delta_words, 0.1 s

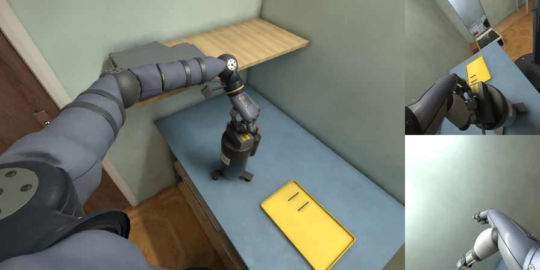R 488 -36 71, 20 6 98, 96 20 -21, 96, tips 15 -12 123, 21 106 124, 4 106 125, -13 107 122, -28 104 102. L 134 511 454, 1 100 1, -70 0 72, 2, tips 19 -34 106, 19 -57 107, 7 -45 63, -10 -43 56, -22 -42 51. Base. Head 31 50. Camera 1598, 0 76 65, 100 0 0

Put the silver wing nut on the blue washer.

R right 1 away 1 L right 2 near 1 cw 23 tipleft 1 close 2t499496498i501504498m500501500r500500500l500500500 E499500
